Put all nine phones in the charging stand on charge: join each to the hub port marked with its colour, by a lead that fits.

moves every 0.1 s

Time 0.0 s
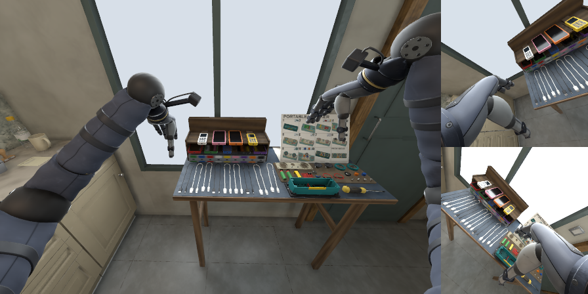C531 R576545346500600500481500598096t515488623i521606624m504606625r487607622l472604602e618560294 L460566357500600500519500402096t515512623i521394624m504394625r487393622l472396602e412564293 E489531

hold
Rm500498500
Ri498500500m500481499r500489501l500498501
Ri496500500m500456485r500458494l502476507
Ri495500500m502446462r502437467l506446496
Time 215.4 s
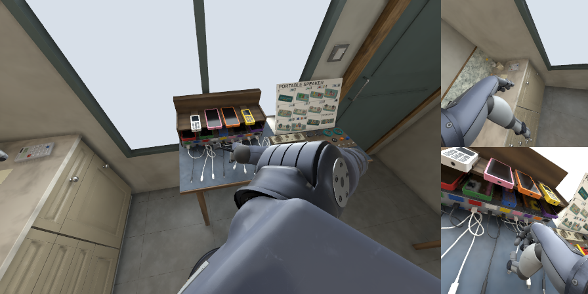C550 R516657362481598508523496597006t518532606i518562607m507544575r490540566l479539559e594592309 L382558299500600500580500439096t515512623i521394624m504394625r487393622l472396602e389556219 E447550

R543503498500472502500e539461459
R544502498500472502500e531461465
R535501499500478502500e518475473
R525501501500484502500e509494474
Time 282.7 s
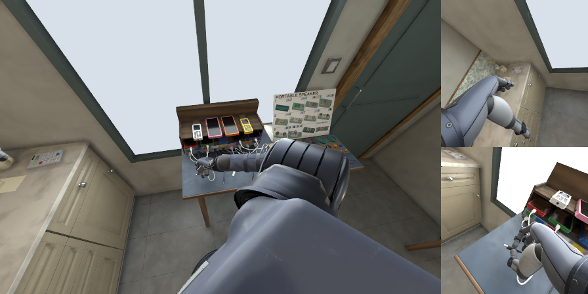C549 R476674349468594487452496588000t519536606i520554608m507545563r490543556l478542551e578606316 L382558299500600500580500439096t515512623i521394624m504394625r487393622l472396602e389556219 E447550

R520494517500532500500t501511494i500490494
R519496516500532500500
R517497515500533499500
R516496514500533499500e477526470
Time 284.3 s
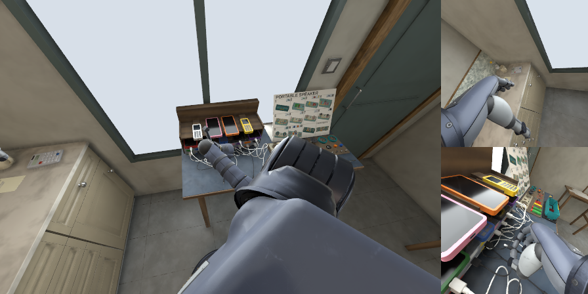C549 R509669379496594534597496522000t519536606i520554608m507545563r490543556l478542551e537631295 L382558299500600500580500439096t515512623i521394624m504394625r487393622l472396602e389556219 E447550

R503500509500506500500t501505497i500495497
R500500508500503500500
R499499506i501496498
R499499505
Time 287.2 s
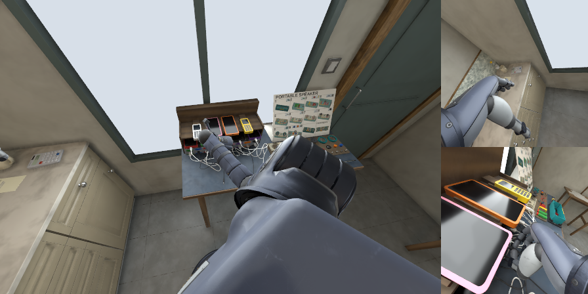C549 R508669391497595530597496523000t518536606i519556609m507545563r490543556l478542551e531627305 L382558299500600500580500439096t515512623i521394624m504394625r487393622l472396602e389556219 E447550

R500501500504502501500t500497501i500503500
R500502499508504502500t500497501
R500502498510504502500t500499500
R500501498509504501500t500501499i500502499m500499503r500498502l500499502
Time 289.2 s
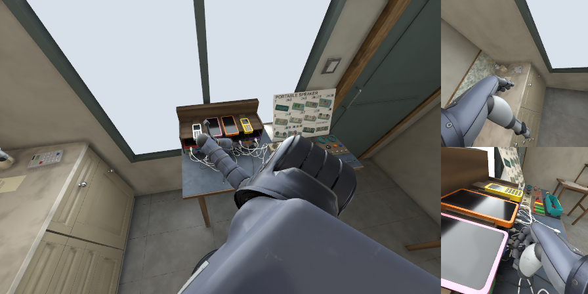C549 R507670392499590544599496510000t516538605i519555608m506543567r490540560l479540554e529628304 L382558299500600500580500439096t515512623i521394624m504394625r487393622l472396602e389556220 E447550

R498500509500505500500t505522485m500500497r500501497l500501498
R498500509500504500500
R498499509
R499500508501501500500m500501498r500501499l500501498
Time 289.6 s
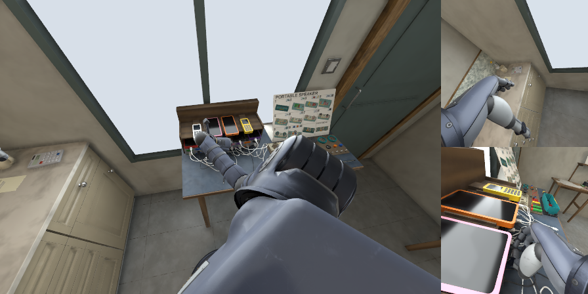C549 R507670394502590544600496505000t516538605i519556608m506543564r490541557l478541552e526627306 L382558299500600500580500439096t515512623i521394624m504394625r487393622l472396602e389556220 E447550

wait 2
Rr499502499
Rt505517489i504483488r500501500
R500500505t502506497i501493497
R500500503t500499500i500501500r500499500
R500500501t500498500i500502500r500499500
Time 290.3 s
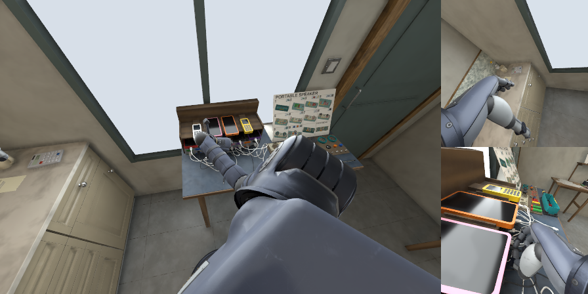C549 R507669394502589545600496504000t515538605i519556608m506544563r490543556l478542550e526627306 L382558299500600500580500439096t515512623i521394624m504394625r487393622l472396602e389556220 E447550

R500500499t500497500i499503500
R500498497499500500500t500495501i499504500
R501496495t501494501i499506500m500499505r500500503l501498503
R502496492t502496501m500498507r500499503l501498505
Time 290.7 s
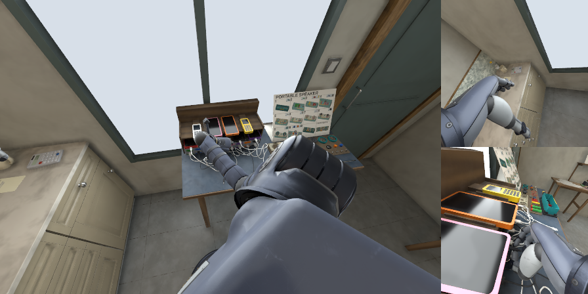C549 R507668392502590544600496504005t515533606i518561608m506544564r490542557l478541551e527628304 L382558299500600500580500439096t515512623i521394624m504394625r487393622l472396602e389556219 E447550

R503496490i500502500m500499507r500499507l500499504
R506496487500497500500m500500506l500499505
R509497483499493500500t501500500m500501504r500500504
R511497481498484500500m500501503r500500502l501499503
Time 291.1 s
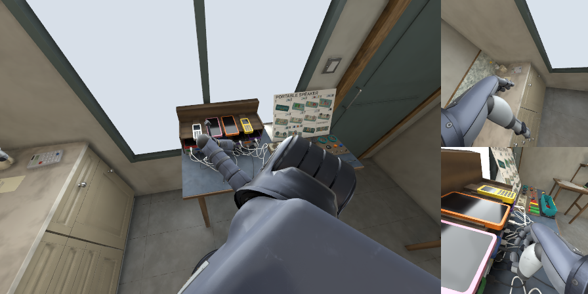C550 R510667386500590543599496509007t517531606i518563608m506543573r490541564l478539558e532630298 L382558299500600500580500439096t515512623i521394624m504394625r487393622l472396602e389556219 E447550

R514497482497475499500r500500502
R516499484497469499500l500500501e560495480
R517500485496466498500e567488483
R521501485496464498500e569479485
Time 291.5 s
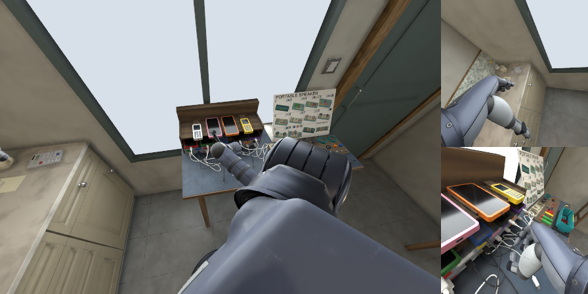C549 R516666379484592535586495552008t518531606i518563608m506544574r490541566l479539559e557628290 L382558299500600500580500439096t515512623i521394624m504394625r487393622l472396602e389556219 E447550

R525503486497464498500e571470487
R530504487497464497500e571459491
R534505487497464496500e568449496
R537505488498465497500e562441502
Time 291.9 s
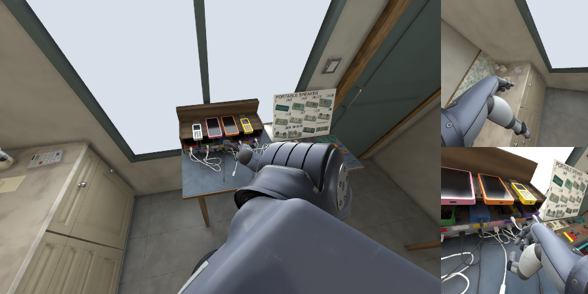C549 R526668373474595520551496586008t518531606i518563608m506544574r490541566l478539559e587611286 L382558299500600500580500439096t515512623i521394624m504394625r487393622l472396602e389556219 E447550

R538506489499465497500e553435510
R538507490500464496500e541433518
R535507492500466496500e527438525
R524505494500477498500e513458522
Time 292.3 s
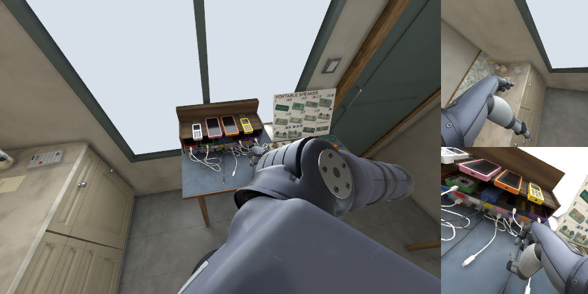C549 R544671367474597502493496600008t518531606i518563608m506544574r490541566l478539559e606583293 L382558299500600500580500439096t515512623i521394624m504394625r487393622l472396602e389556219 E447550

R512503497500487499500e505478513
R507503497500492499500e502490506
R507502498500493499500e501495503
R507502498500492499500e501497500
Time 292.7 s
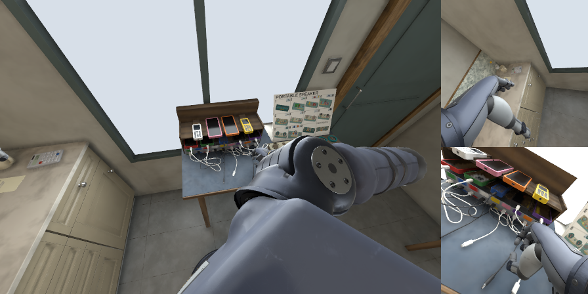C549 R548673365476597499478496597008t518531606i518563608m506544574r490541566l478539559e607576297 L382558299500600500580500439096t515512623i521394624m504394625r487393622l472396602e389556219 E447550

R507502498500492499500e501500497
R506502498500492499500e501501496
R506502498500492499500e501501496
R506501498500492499500e500501498
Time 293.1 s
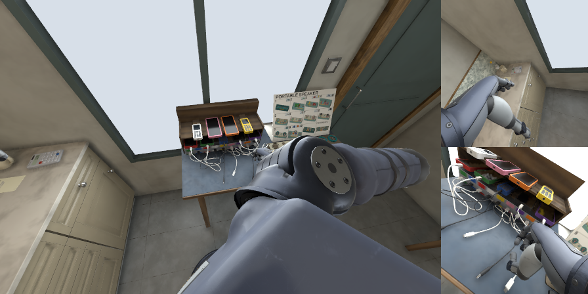C549 R551673364478597495465496593008t518531606i518563608m506544574r490541566l478539559e608576295 L382558299500600500580500439096t515512623i521394624m504394625r487393622l472396602e389556219 E447550

R506501498501491499500e500500499
R506502498501491499500e500502498
R505502498501491499500e499508492
R504502498501490499500e498515486
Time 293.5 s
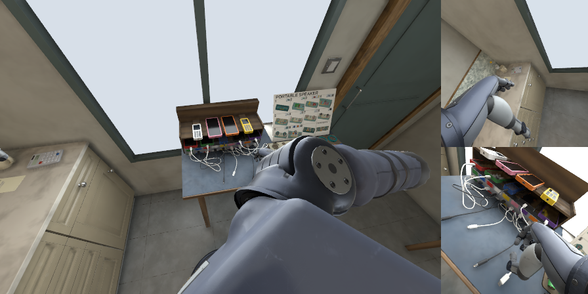C549 R554674364480598494454496589008t518531606i518563608m506544574r490541566l478539559e608578294 L382558299500600500580500439096t515512623i521394624m504394625r487393622l472396602e389556219 E447550

R504502497501489499500e496519484
R504502496500490499500e496517485
R505501497500490499500e496514491
R508504496501482498500e494515495
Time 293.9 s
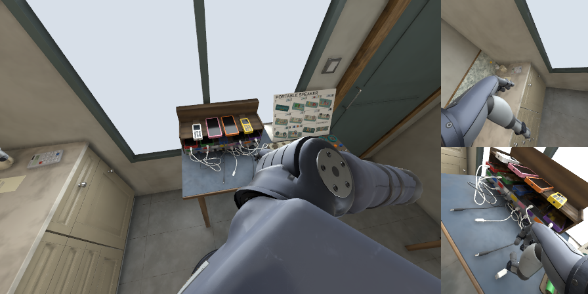C549 R556675362482598491439496579008t518531606i518563608m506544574r490541566l478539559e606585288 L382558299500600500580500439096t515512623i521394624m504394625r487393622l472396602e389556219 E447550

R512507494503472498500e491518500
R512508493504467498500
R511509493504465498500
R509508495503468498500
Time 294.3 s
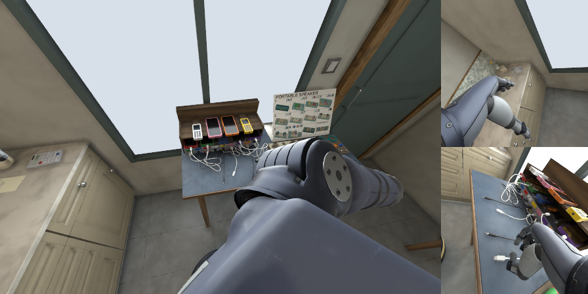C549 R561678359489599490413495549008t518531606i518563608m506544574r490541566l478539559e602592290 L382558299500600500580500439096t515512623i521394624m504394625r487393622l472396602e389556219 E447550

R507507495503473498500
R505506496502479499500
R503506497501485500500
R502505499501491500500
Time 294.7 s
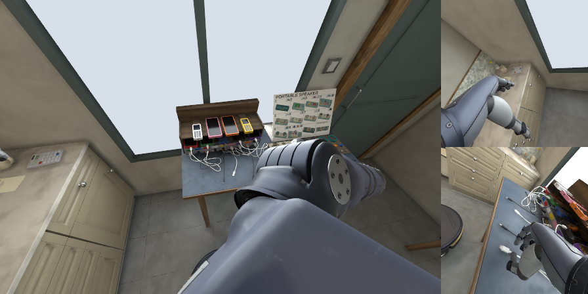C549 R564681357494599491401495513008t518531606i518563608m506544574r490541566l478539559e599594297 L382558299500600500580500439096t515512623i521394624m504394625r487393622l472396602e389556219 E447550

R501505499501496499500
R500504499
R500503500500500500500
hold
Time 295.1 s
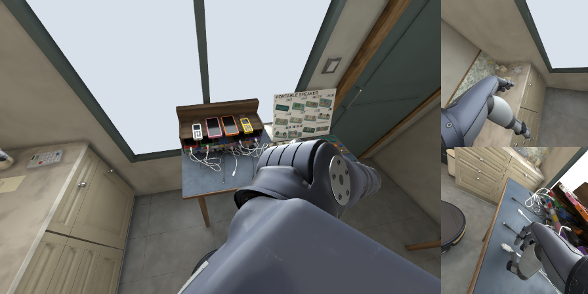C549 R564683357495600492400496507008t518531606i518563608m506544574r490541566l478539559e598595298 L382558299500600500580500439096t515512623i521394624m504394625r487393622l472396602e389556219 E447550

hold
R497504498500501500500
R495509496500502500500
R496511496500502500500
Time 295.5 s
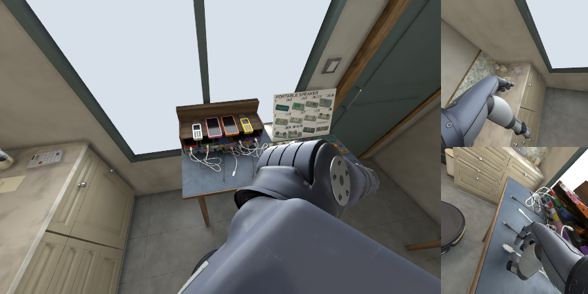C549 R563685357495600492400495508008t518531606i518563608m506544574r490541566l478539559e597596297 L382558299500600500580500439096t515512623i521394624m504394625r487393622l472396602e389556219 E447550

R498511498e496504503
R500509500
R500507501
R500504500
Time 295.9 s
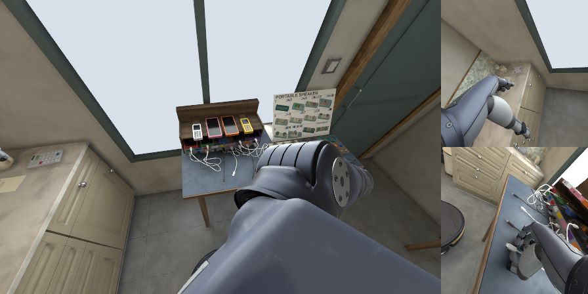C549 R563689356495600492401495509007t518531605i518563608m506544574r490541566l478539559e595598298 L382558299500600500580500439096t515512623i521394624m504394625r487393622l472396602e389556219 E447550

hold
hold
Rt500499502
Rt499503502i500496500
Rt499504501i500495500
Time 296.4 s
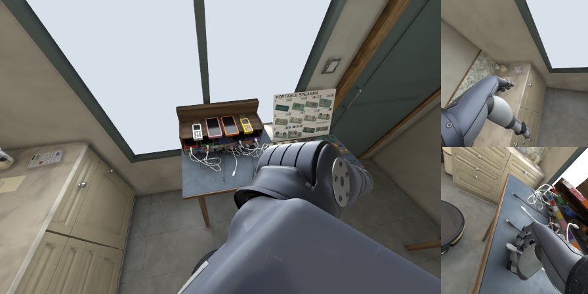C549 R563689357495600492401496509006t518532605i518562608m506544574r490541566l478539559e595598298 L382558299500600500580500439096t515512623i521394624m504394625r487393622l472396602e389556219 E447550

Rt500504501i501495500
Ri500495500
Rt500498501i500499500
Rt501502499i501496498m500500499r500500499l500500499
Rt501507496i502492495m500500497r500500497l501500497
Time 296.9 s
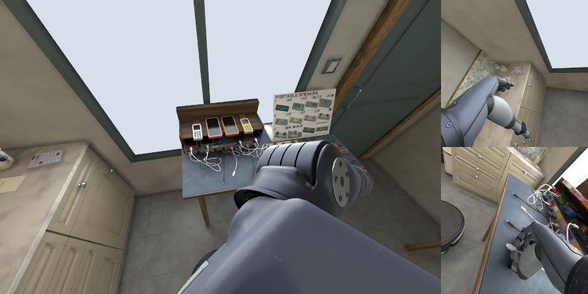C549 R563689357495600492401496509002t518534605i518558608m507544574r490541566l478539559e595598298 L382558299500600500580500439096t515512623i521394624m504394625r487393622l472396602e389556219 E447550

Rt501511495i502490494
R500501499m500500497r500500497l501501497
R500500499t501512495i502488494m500500497r500500497
R500499500m500500497l500500498
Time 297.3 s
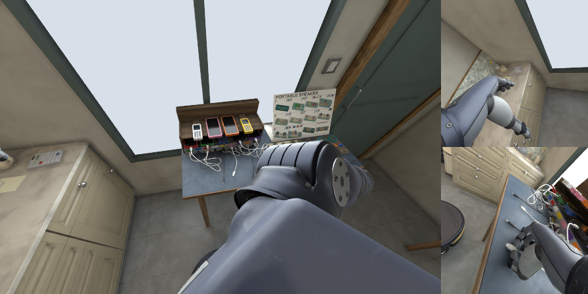C549 R563689356495600492401496509001t518535605i520557607m507544570r490541562l479540555e595598298 L382558299500600500580500439096t515512623i521394624m504394625r487393622l472396602e389556219 E447550

R500498500i501487493m500500497r500500497l500500498
R500496500
R500495500t501512494m500500497r500501497l500501498
R500495500
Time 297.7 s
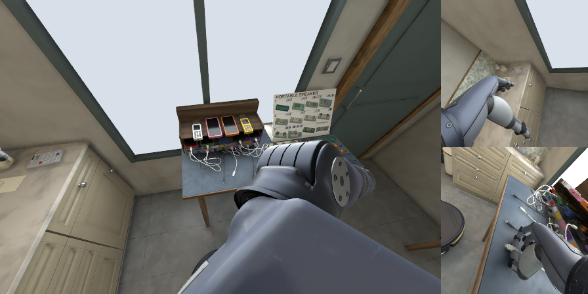C549 R563688356495600492401495509000t517535606i521557608m507544566r491541558l479540553e596597298 L382558299500600500580500439096t515512623i521394624m504394625r487393622l472396602e389556219 E447550

R500494499m500500497l500501498
R500493499500503500500t502512493m500501498r499501498
R500492500500506500500
R500490500500514500500
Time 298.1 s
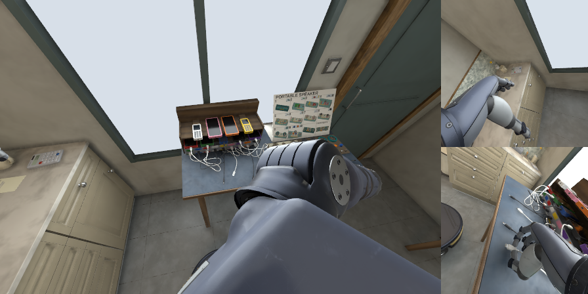C549 R563685356494600492401496514000t517535606i521557608m507545563r490542556l478541551e598595295 L382558299500600500580500439096t515512623i521394624m504394625r487393622l472396602e389556219 E447550

R500486500500522500500
R499482500500527500500
R496480502500530500500e510493469
R492478505500531500500e504500467
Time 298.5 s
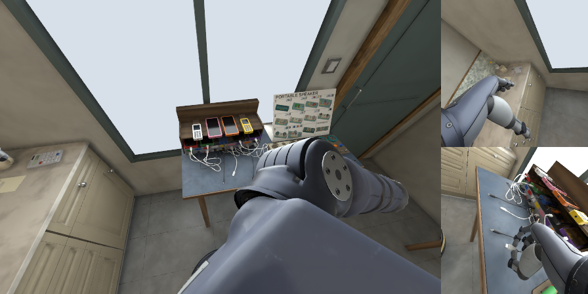C549 R562678357492600494414496551000t517535606i521557608m507545563r490542556l478541551e603592284 L382558299500600500580500439096t515512623i521394624m504394625r487393622l472396602e389556219 E447550

R488476508500531500500e499506469
R484475510500531500500e492515471
R481475511500531501500e480530471
R481477513500531500500t503512494m500500499r500501500l500501500e470538476
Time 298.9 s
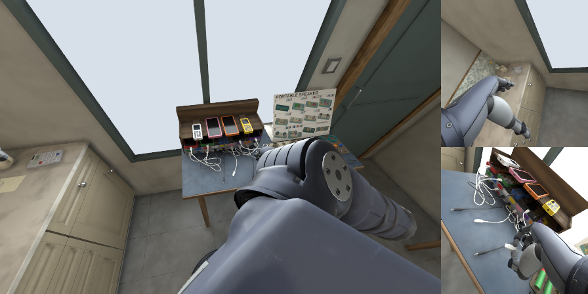C549 R555667361490599499446496584000t517535606i521557608m507545563r490542556l478541551e599599270 L382558299500600500580500439096t515512623i521394624m504394625r487393622l472396602e389556219 E447550

R481480513500532500500e464540484
R482485513500532500500e459540491
R483489512500532499500e457538498
R483492511500532499500e461531506
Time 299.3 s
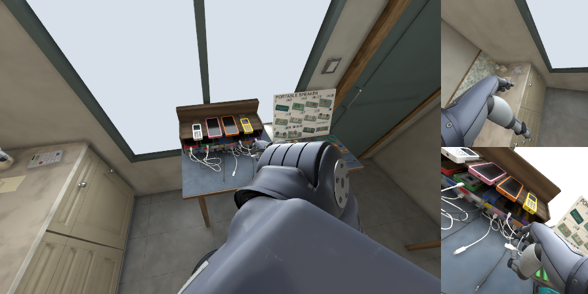C549 R547659367490599504492496600000t518535606i521557608m507545562r490543556l478542551e582616266 L382558299500600500580500439096t515512623i521394624m504394625r487393622l472396602e389556219 E447550

R483494511500531499500e464525513
R482494511499531499500e468520520
R482495511499531500500e471516526
R482496512500531499500e469515530
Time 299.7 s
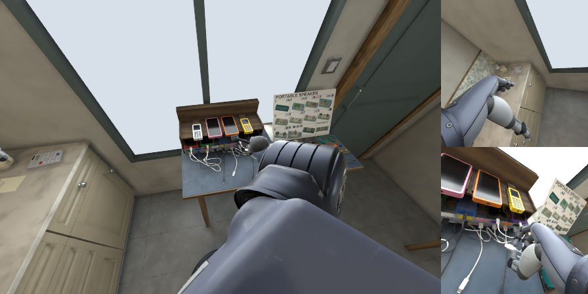C549 R540656372493599508539496592000t518535606i521557608m507545562r490543556l478542551e568625273 L382558299500600500580500439096t515512623i521394624m504394625r487393622l472396602e389556219 E447550

R481497512499531499500e459516530
R480496512499531499500e450514530
R479497512499530499500e448510531
R479498512499530499500e450505531
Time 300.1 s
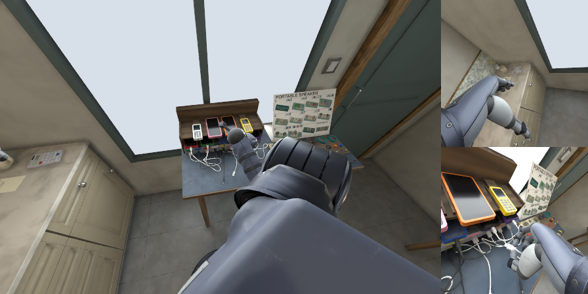C549 R531654377497599510577496564001t518535606i521557608m507545562r490543556l478542551e547631286 L382558299500600500580500439096t515512623i521394624m504394625r487393622l472396602e389556219 E447550

R481498512499529500500
R483499511500526500500
R485500510500522499500t503513493
R488500508499516500500
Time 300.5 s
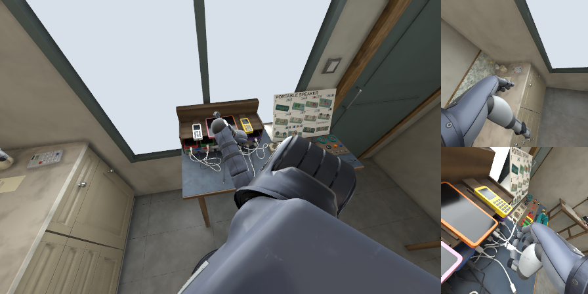C549 R525654382501599510595496532001t518535606i521557608m507545562r490543556l478542551e528630298 L382558299500600500580500439096t515512623i521394624m504394625r487393622l472396602e389556219 E447550

R492499507499511500500
R496499507500506500500
R498500507500502500500
R499500506
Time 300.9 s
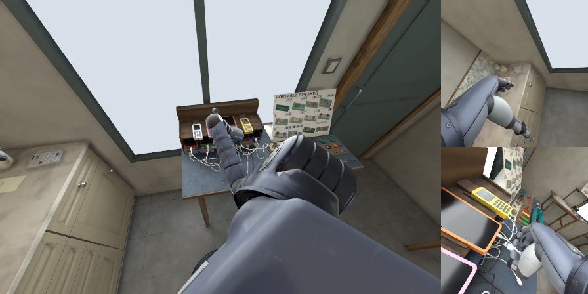C549 R521654386503600509598496518001t518535606i521557608m507545562r490543556l478542551e523628303 L382558299500600500580500439096t515512623i521394624m504394625r487393622l472396602e389556219 E447550

R499500505
R499500503
R499500502
hold
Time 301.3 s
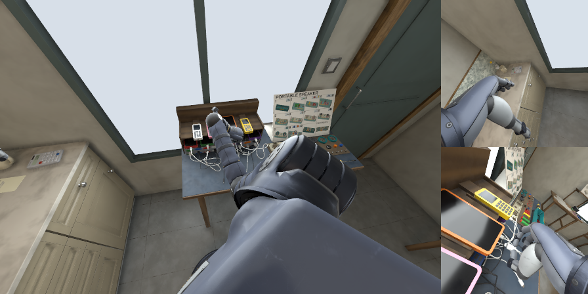C549 R521654387503600509598496518001t518535606i521557608m507545562r490543556l478542551e522627305 L382558299500600500580500439096t515512623i521394624m504394625r487393622l472396602e389556219 E447550

hold
hold
hold
R500500503501503500500
R500500506501505500500
